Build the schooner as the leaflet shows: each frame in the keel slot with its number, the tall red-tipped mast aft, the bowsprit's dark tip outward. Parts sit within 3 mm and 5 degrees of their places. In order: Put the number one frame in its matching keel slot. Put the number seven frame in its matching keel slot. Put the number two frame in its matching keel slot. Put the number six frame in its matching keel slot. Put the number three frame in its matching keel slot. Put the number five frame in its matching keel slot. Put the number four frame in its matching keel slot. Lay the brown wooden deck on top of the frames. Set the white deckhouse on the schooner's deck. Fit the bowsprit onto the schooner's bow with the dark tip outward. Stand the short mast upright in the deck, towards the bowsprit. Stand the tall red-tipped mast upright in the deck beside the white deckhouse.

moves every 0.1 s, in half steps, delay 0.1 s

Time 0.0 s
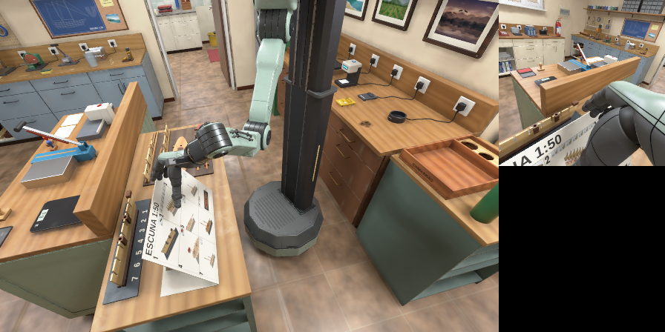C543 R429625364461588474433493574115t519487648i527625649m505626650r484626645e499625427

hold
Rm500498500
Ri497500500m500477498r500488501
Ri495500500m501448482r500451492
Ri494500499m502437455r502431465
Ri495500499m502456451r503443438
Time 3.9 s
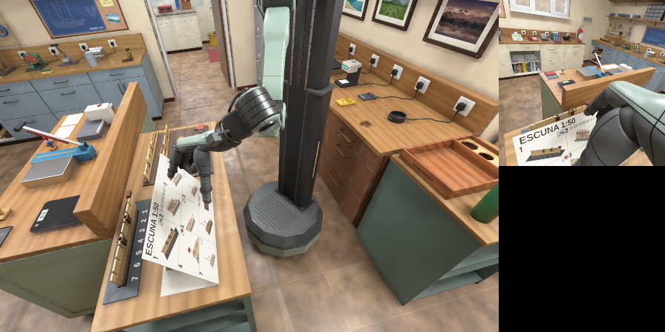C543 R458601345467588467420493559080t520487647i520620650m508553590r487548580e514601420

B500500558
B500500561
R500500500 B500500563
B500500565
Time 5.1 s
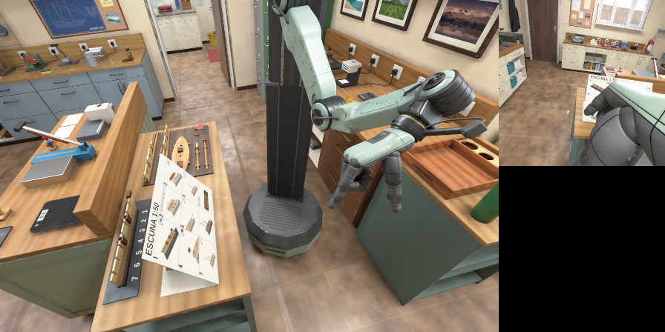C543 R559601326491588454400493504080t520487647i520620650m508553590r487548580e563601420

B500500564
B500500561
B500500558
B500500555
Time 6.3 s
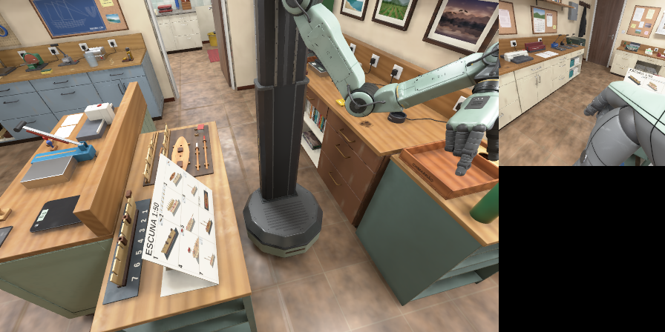C543 R635601354513588455409493459080t520487647i520620650m508553590r487548580e596601440

R496500498 B500500512
B500500506
B503500502
B513500500
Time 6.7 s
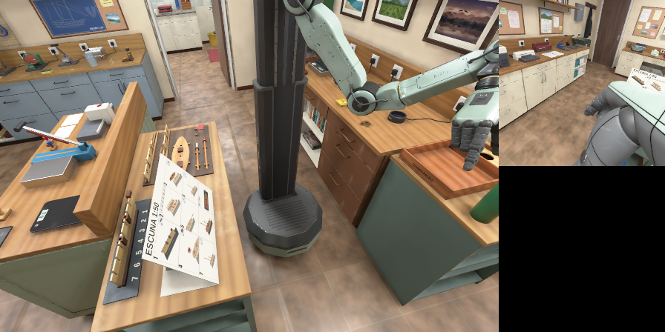C543 R640601358515588456411493456080t520487647i520620650m508553590r487548580e598601442

B527500499
B539500499
B547500500
B550500500
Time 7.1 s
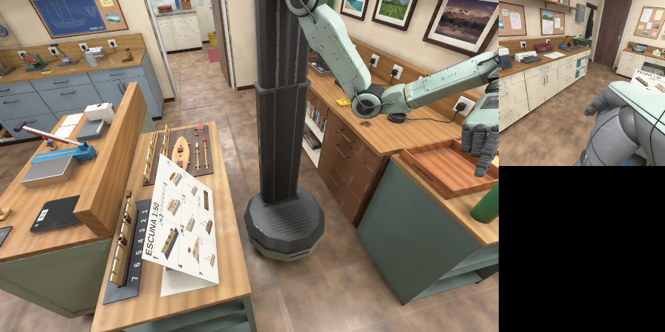C543 R642600349515588455411493456080t520487647i520620650m508553590r487548580e601601432

B549500500
B543500500
R499496506 B533500500
B520500500
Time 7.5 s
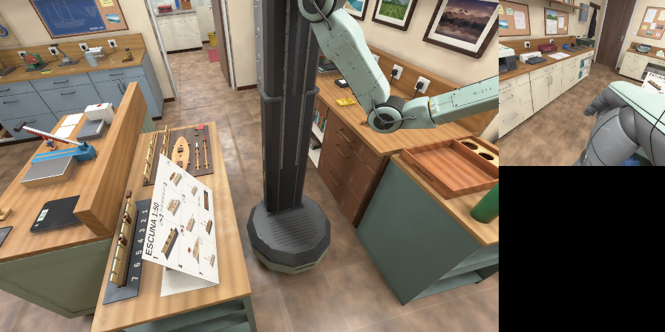C543 R648601327515588456411493456080t520487647i520620650m508553590r487548580e606601412

hold
B501500497
B500500492
B501500486
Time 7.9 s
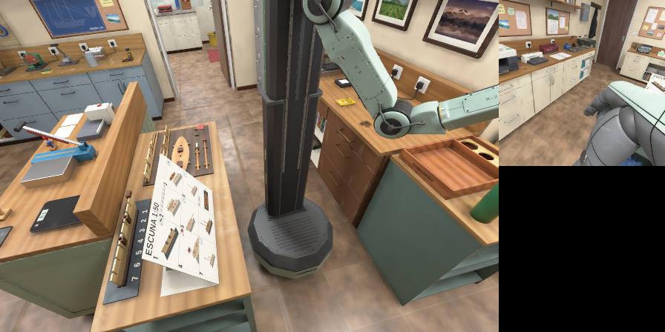C543 R649601322515588456410493456080t520487647i520620650m508553590r487548580e608601407

B501500482
B501500477
R499500498 B502500473
R497496502 B502500469
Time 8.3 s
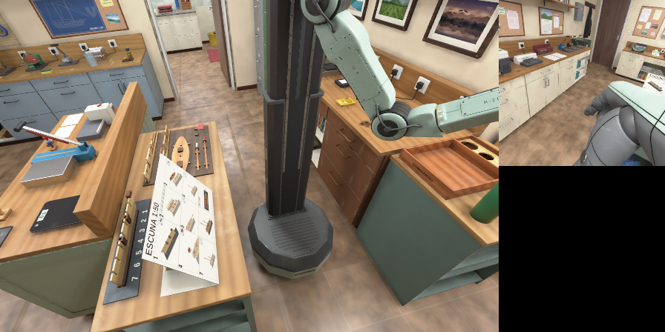C543 R642601316512588455408493461080t520487647i520620650m508553590r487548580e605601403

B502500465
B503500460
B503500456
R499502498 B503500452
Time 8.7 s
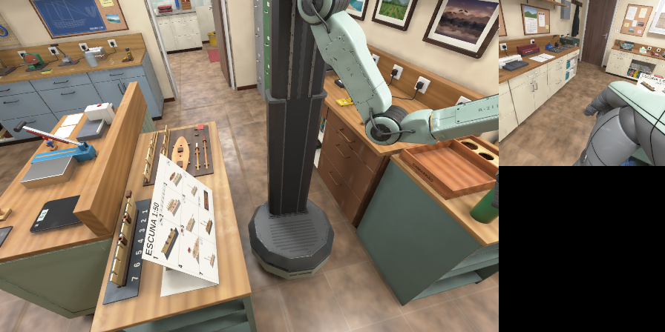C543 R625601306507588454405493471080t520487647i520620650m508553590r487548580e598601396

B503500449
B504500446
B504500443
R499500498 B504500440
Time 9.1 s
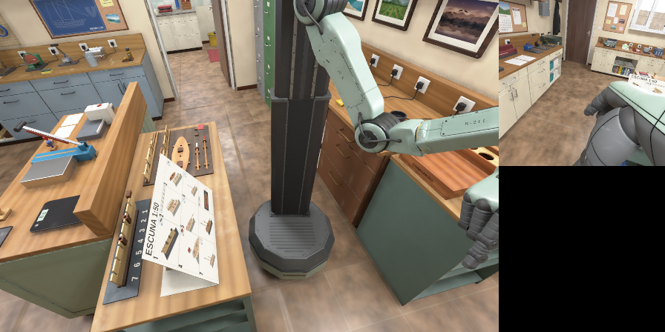C543 R600601295500588453401493486080t520487647i520620650m508553590r487548580e587601388

B504500437
B504500435
B505500434
B505500432
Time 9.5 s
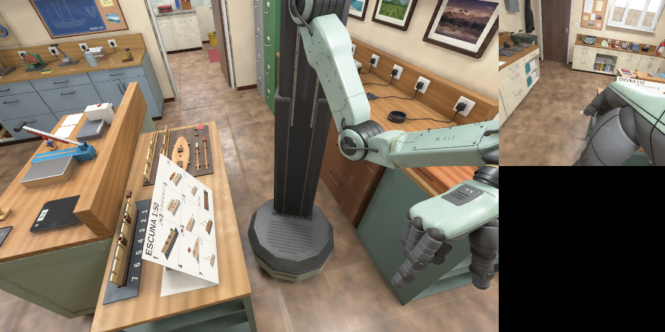C543 R567601286491588454400493505080t520487647i520620650m508553590r487548580e572601380

B505500431
B504500430
R498500501 B505500430
B505500430
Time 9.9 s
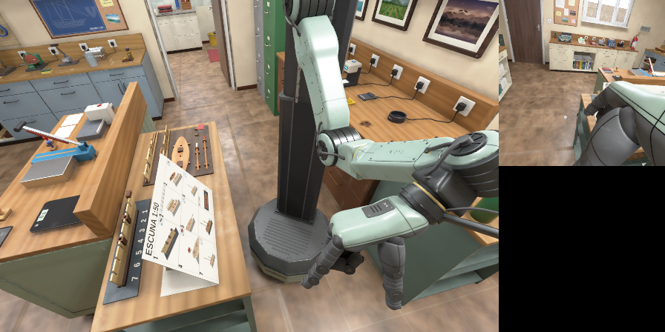C543 R529601284482588457404493526080t520487647i520620650m508553590r487548580e554601375

B505500430
B504500430
B505500431
B505500432
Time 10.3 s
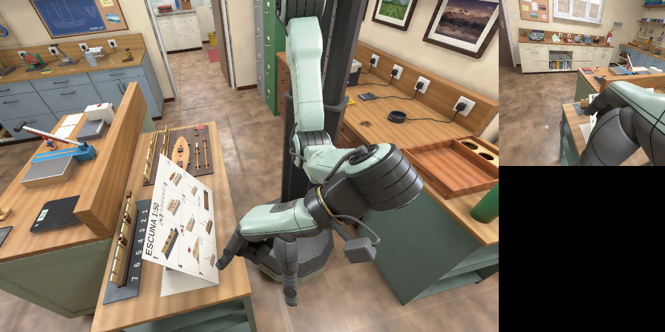C543 R491601290473588462411493546080t520487647i520620650m508553590r487548580e534601374

B505500434
B504500436
B504500438
B504500440
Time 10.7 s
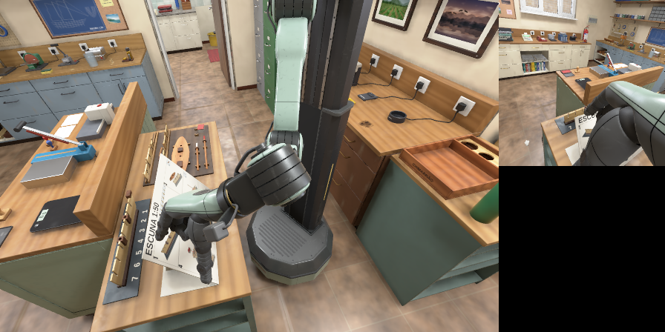C543 R457601304466588468422493563080t520487647i520620650m508553590r487548580e517601377

B504500443
B504500446
B504500450
R502500499 B503500453
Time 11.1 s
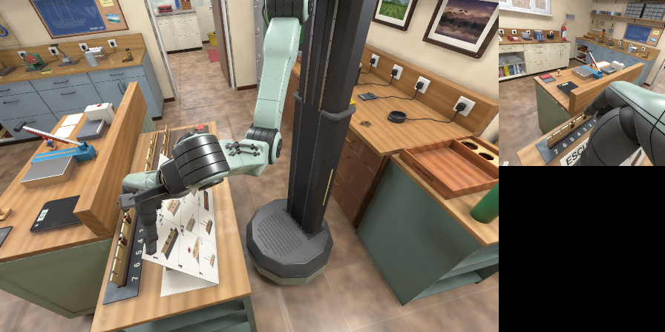C543 R430601321461588474435493575080t520487647i520620650m508553590r487548580e502601382

B503500457
B503500461
B503500465
B502500469
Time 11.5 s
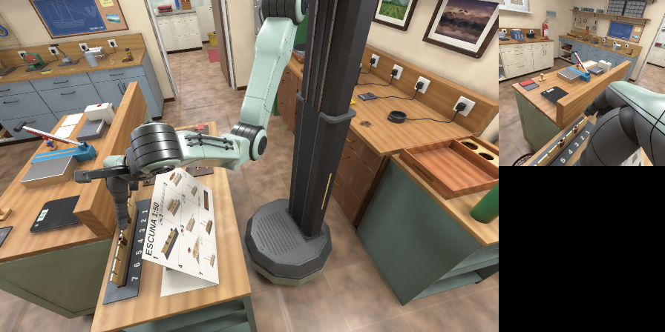C543 R412601336458588480445493583080t520487647i520620650m508553590r487548580e491601387

B502500474
R502498499 B501500479
B501500483
R503500498 B501500488
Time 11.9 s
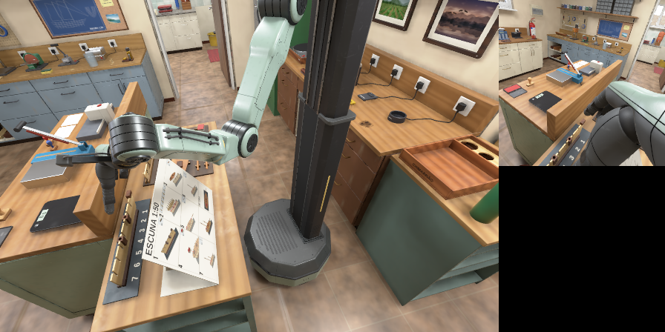C543 R402601347456588483453493588080t520487647i520620650m508553590r487548580e485601392

R502500499 B501500493
hold
hold
hold
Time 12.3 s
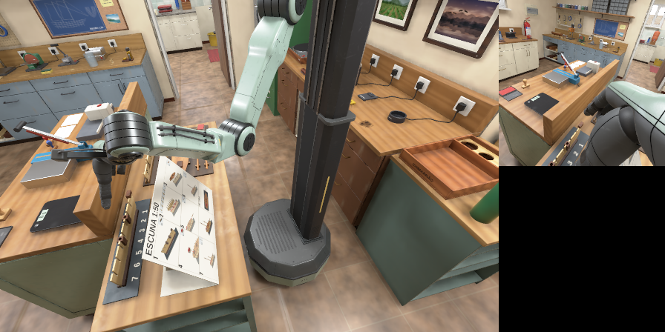C543 R399601350456588485455493589080t520487647i520620650m508553590r487548580e483601393

R496506515503496498500t500502501i500499500
R489512531506494495500t500505501i500496500
R480522553511490494500t500508501i500494499
R473528573515484494500t500510501i500495499
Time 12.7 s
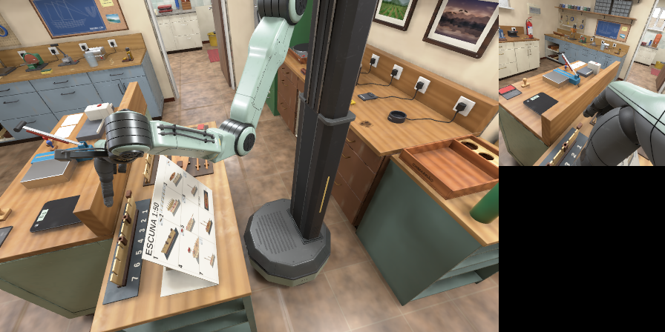C543 R399602353458590486452491588075t520489648i520614651m508553590r487548580e483602395

R469538591520480490500t500509500i500496498
R465542602523478487500t500506499i500495499
R461544607523478487500t500506499i500493500
R461546610523476487500t500508500i500491500
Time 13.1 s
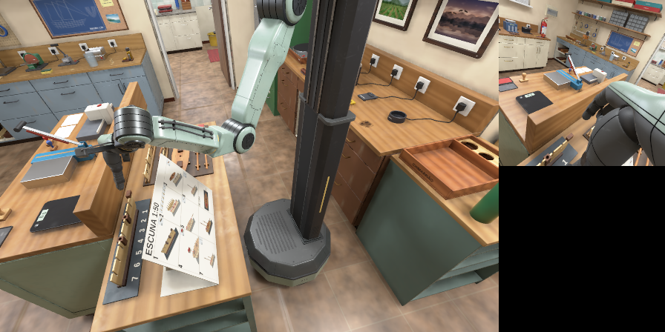C543 R392610373466594494439484578060t520501649i520608650m508553590r487548580e483609407

R461546610523476487500t500510500i500490500
R461546610523478487500t500510500i500490500
R462546609524478489500t500510500i500490500
R462546609524476489500t500510500i500489500
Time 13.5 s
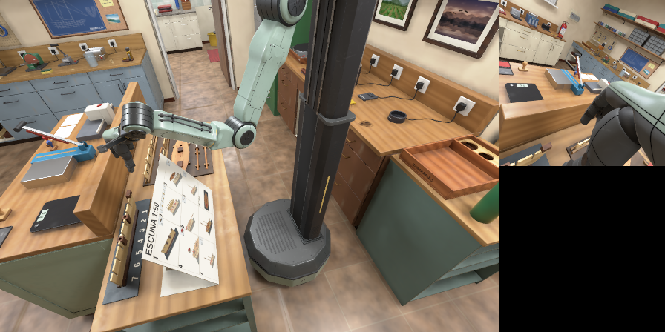C543 R383621397477597505425479562043t520512649i520595650m508553590r487548580e484615421

R462546609526476488500t500510500i500489500
R462548609524476489500t500510500i501489500
R462548609523476487500t500510500i501494500
R462548609523476487500t500510500i501494500
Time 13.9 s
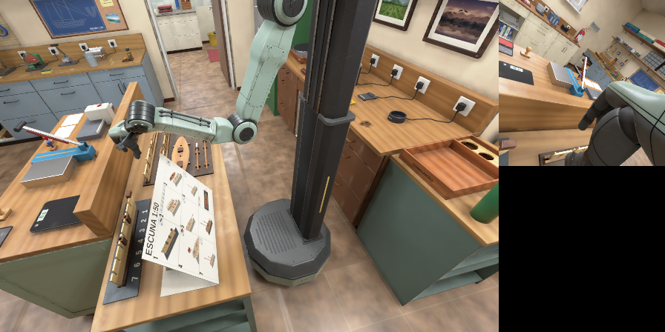C543 R375631422484597520413477543024t520524649i520582650m508552589r487548580e485618432

R461546607524476489500t500503500i500498500
R462548609524476489500t500507498i501490498m500500499r500501499
R462548609524476489500t500501500i500498500m500500501r500501500
R462548609524476489500t500504500m500500501
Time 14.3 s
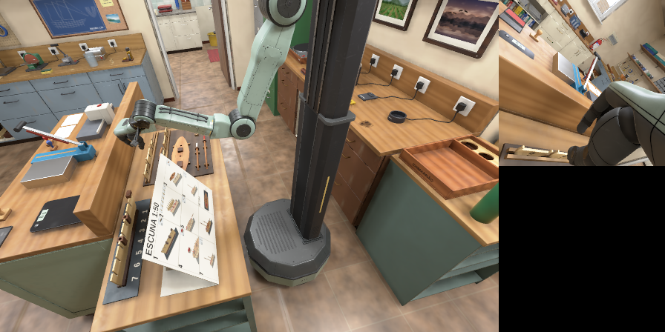C543 R367641447489593534404480522011t520533649i521575650m508552589r487548580e484619441

R463548606524476489500t500500501i500501500
R461548607524476489500t501512497i502488496m500500497r500500498
R462548609524476489500t500502500i500501500m500500499r500499500
R464550608523476487500i499505501
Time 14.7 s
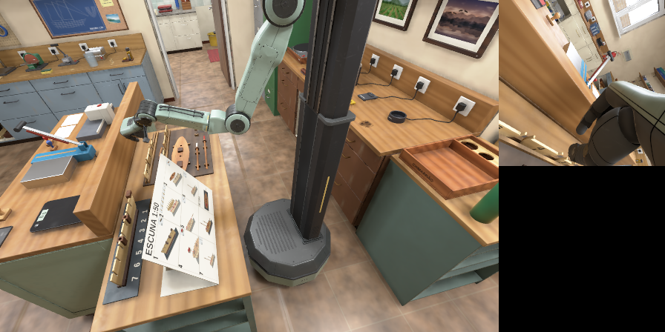C543 R359652471490587549401488501004t520538648i522570649m508552589r487549579e480617448

R467552598522478489500
R471554585518482491500m500500501
R479558561512488496500
R486560541506492498500
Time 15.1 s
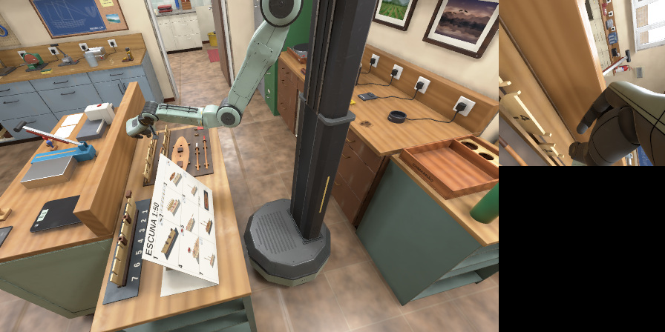C543 R352663493489579561401498484007t520538649i521575650m508552589r487548580e473614455

R491550522504496499500
R496536508
R498518501
hold
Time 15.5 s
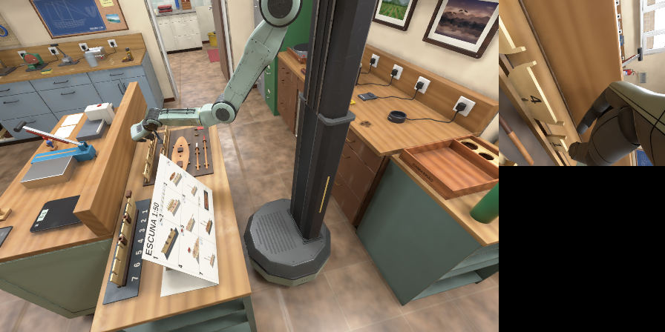C543 R350674500488576563402500481007t520538649i521575650m508552590r487548580e469611458

hold
R500514503
R499530506498498501500
R498536507
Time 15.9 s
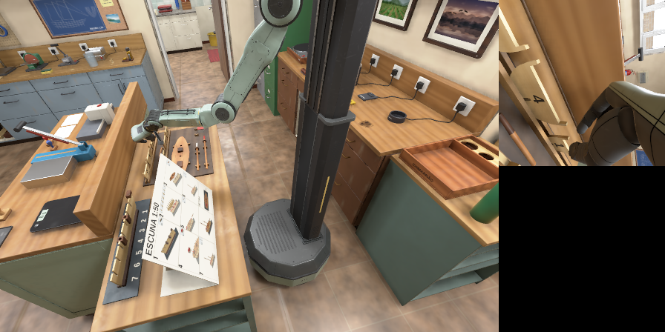C543 R350676500487576563402500480007t520538649i521575650m508552590r487548580e468611458

R497534510
R497530510
R499524508
R501514504
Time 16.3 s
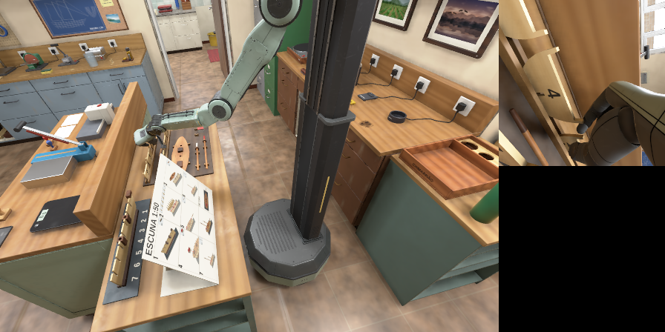C543 R349683502487577563402499480007t520538649i521575650m508552590r487548580e465609460

hold
hold
Rt500502500
Rt500505500i500497501
Rt500505500
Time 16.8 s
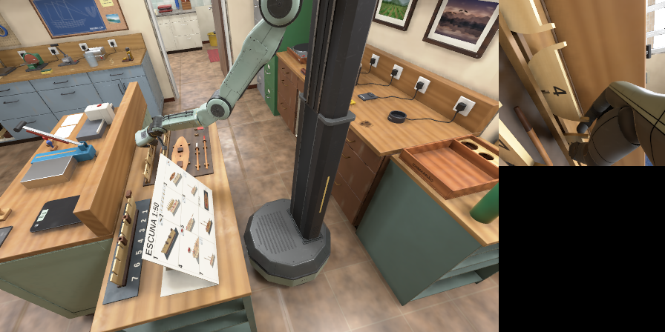C543 R349685503486577563402499480007t520538649i521575650m508552590r487548580e465608460

Rt499505500i500495500
R500500500t500504500i501493500
Rt500504500i501494500
Rt500505500i501494500
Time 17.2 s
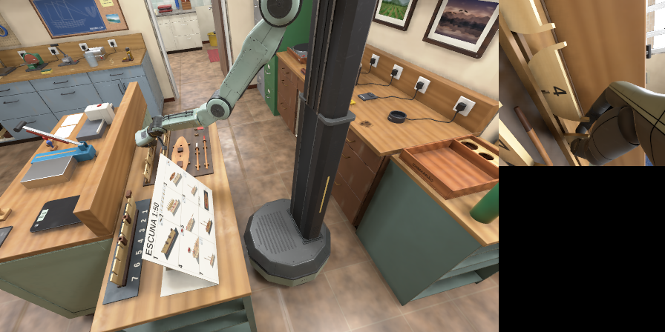C543 R349685503486577563402499480000t519544649i521570651m508552590r487548580e465608460

Rt500501500
Rt501505498i501492497m500500499r500501499
Rt501511496i502487495m500499496r500500497
R500500500t502516494i503485494r500500496
